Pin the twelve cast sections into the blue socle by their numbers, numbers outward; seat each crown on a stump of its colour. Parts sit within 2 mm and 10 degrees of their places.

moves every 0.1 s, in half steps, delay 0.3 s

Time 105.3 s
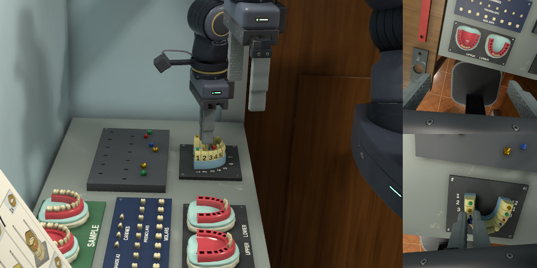C524 R507628540500600500476500597007e548507563 L519578469500600500480500598110e590496447

R502512499
R500508500
R500506500
hold
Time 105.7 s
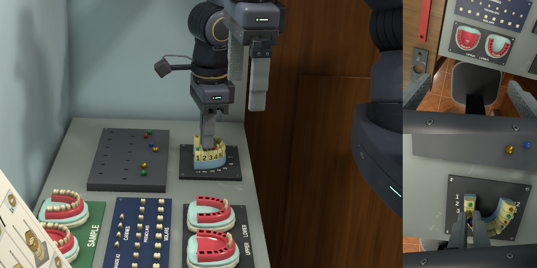C524 R507631540500600500476500597007e547508562 L519578469500600500480500598110e590496447

R503502501
hold
hold
hold
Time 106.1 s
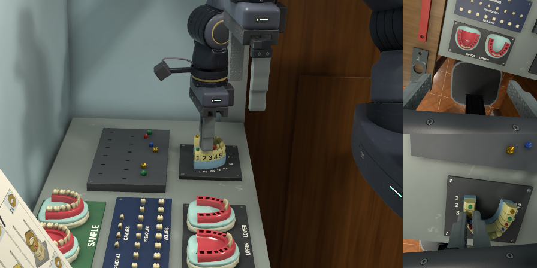C524 R507632540500600500476500597007e546509562 L519578469500600500480500598110e590496447

R503502501499500498510
hold
hold
hold
hold
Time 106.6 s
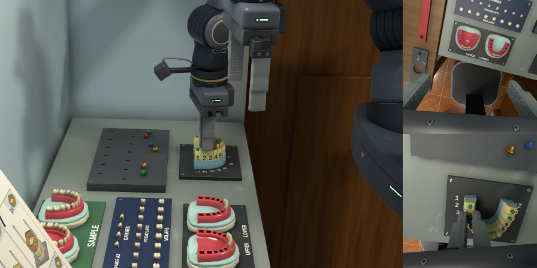C524 R507632540500600500476500597007e546509562 L519578469500600500480500598110e590496447

hold
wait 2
R502500499
hold
R502492499
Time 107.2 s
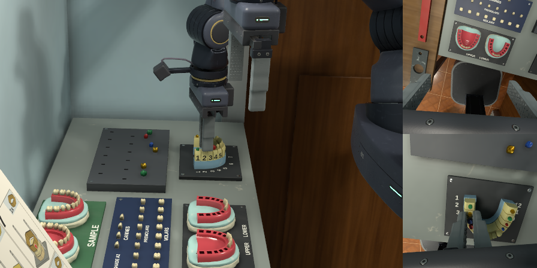C524 R507632540501600500476501597015e545509562 L519578469500600500480500598110e590496447

R502484499
R491478497
R468476491501498502500
R443482484500494500500
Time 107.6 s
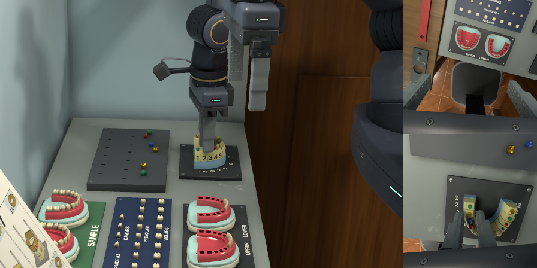C524 R507632540501600500476500597017e546509562 L519578469500600500480500598110e590496447

R422490478500492500500
R411498478500492500500
R411502476500490500500
R422514478500492500500
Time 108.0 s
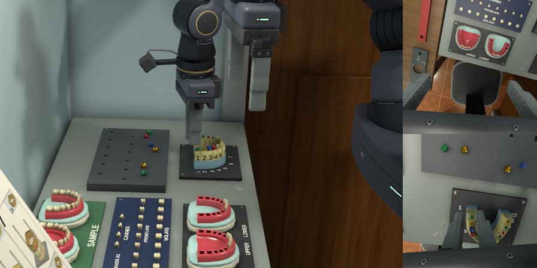C524 R498627537500600500473500596017e545509562 L519578469500600500480500598110e590496447

R440530483501494502500
R463536489501496502500
R484532495
R496520499
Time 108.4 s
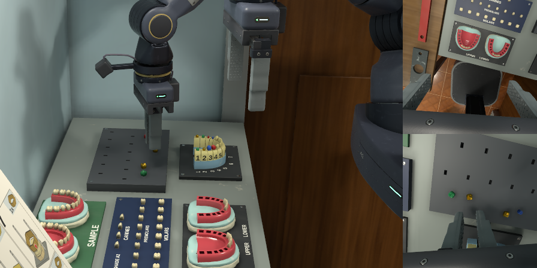C524 R481630533501600500468500595017e536519559 L519578469500600500480500598110e590496447

R500508500
hold
hold
hold
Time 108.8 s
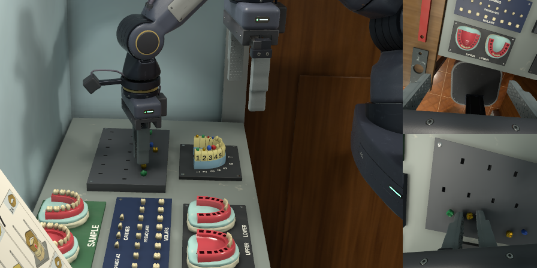C524 R477635532501600500466500594017e531525556 L519578469500600500480500598110e591496447

R503506501500504500500
R502514499500508500500
R502514499500508500500
R502508499
R503504501
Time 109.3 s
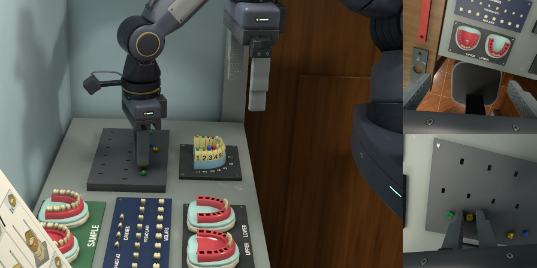C524 R477637532500600500468500595017e531525556 L519578469500600500480500598110e590496447

hold
hold
R500498500500500500497
R500498500500500500496
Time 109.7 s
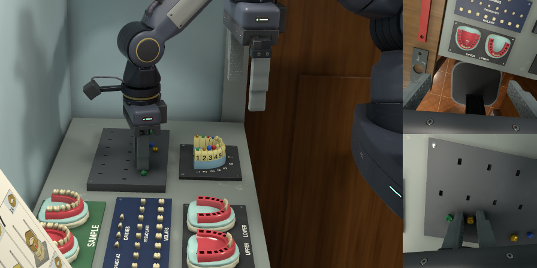C524 R477639532500600500471500596017e530527555 L519578469500600500480500598110e590496447

R502498499
R502498499499500503497
R502498499
R503498501500500500497
hold
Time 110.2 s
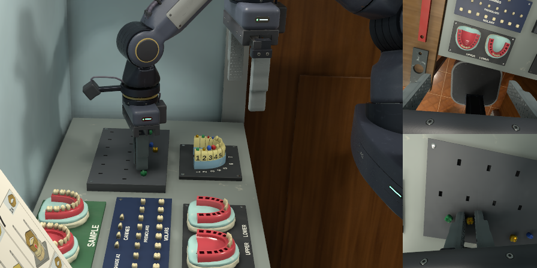C524 R477639532501600500471500596013e530527555 L519578469500600500480500598110e590496447

hold
R502496499
R502484499
R504468501
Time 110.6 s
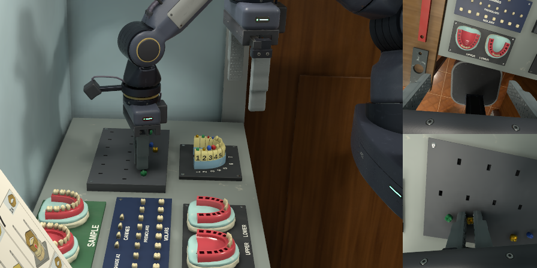C524 R477639532500600500471500596010e530527556 L519578469500600500480500598110e590496447

R518446505500504500500
R541434510500508500500
R571446520500514500500
R594470527500520500500
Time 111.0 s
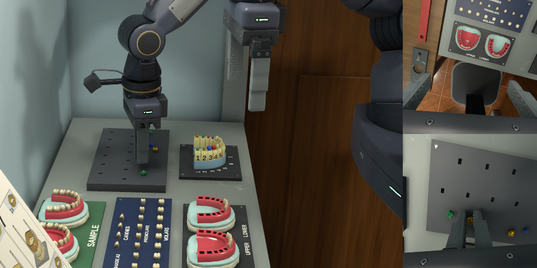C524 R477634532500600500471500596010e531525556 L519578469500600500480500598110e590496447

R599492528500520500500
R590502526500518500500
R564512518500514500500
R537516509501508497500
